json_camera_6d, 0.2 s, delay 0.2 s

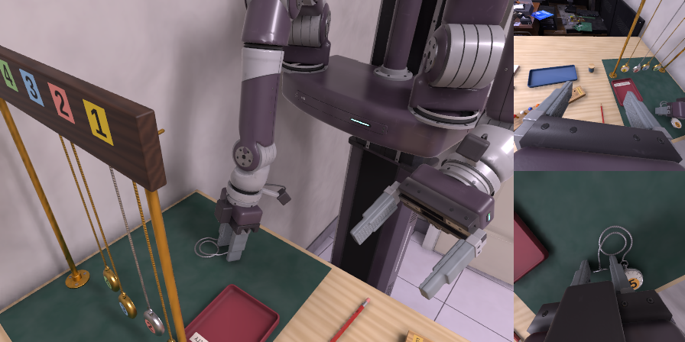R -58 161 725, -24 87 43, -47 -49 74, 38. L 168 107 425, -71 69 -10, -53 -45 72, 94. Camera 551, 0 -83 -55
{"right": {"position": [-0.058, 0.161, 0.725], "rotation": [-0.851, 0.023, -0.525, -0.467, -0.490, 0.736], "gripper": 0.038}, "left": {"position": [0.168, 0.107, 0.425], "rotation": [-0.457, -0.564, -0.688, -0.531, -0.447, 0.720], "gripper": 0.094}}

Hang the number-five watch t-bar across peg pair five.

{"right": {"position": [-0.057, 0.154, 0.719], "rotation": [-0.851, 0.023, -0.525, -0.468, -0.489, 0.736], "gripper": 0.038}, "left": {"position": [0.168, 0.107, 0.425], "rotation": [-0.457, -0.565, -0.687, -0.531, -0.446, 0.720], "gripper": 0.094}}
